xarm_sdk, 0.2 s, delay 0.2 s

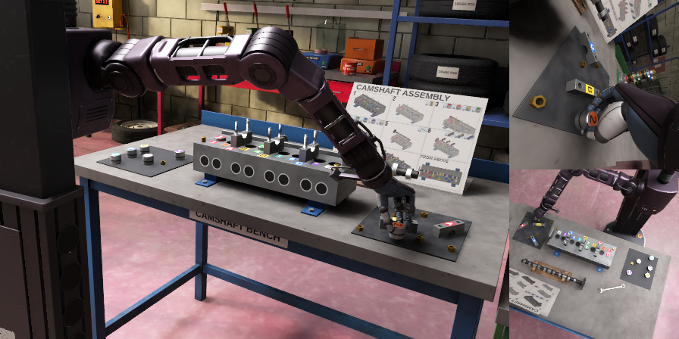R 225 -720 33, -19 -32 -93, 86 -51 0, 25, tips 13 19 104, 21 56 105, 5 57 105, -8 35 47, -18 35 43. Base. Camera -766 -761 445, 89 34 -31, 37 -93 5
arm.set_servo_cartesian([225.0, -720.2, 33.0, -179.9, 22.1, 59.6])
arm.set_gripper_position(260)
arm.move_thumb(12.9, 19.2, 104.4)
arm.move_index(20.7, 56.0, 105.3)
arm.move_middle(5.2, 56.9, 104.9)
arm.move_ring(-8.1, 35.3, 47.4)
arm.move_little(-18.4, 35.5, 42.7)
base.move(0.0, 0.0, 0.0)

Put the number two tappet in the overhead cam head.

arm.set_servo_cartesian([224.4, -719.7, 27.8, -179.9, 22.1, 59.6])
arm.set_gripper_position(103)
arm.move_thumb(16.2, 44.2, 96.4)
arm.move_index(17.7, 43.0, 101.3)
arm.move_middle(5.1, 45.4, 100.9)
arm.move_ring(-9.1, 36.3, 46.4)
arm.move_little(-18.2, 35.5, 42.6)
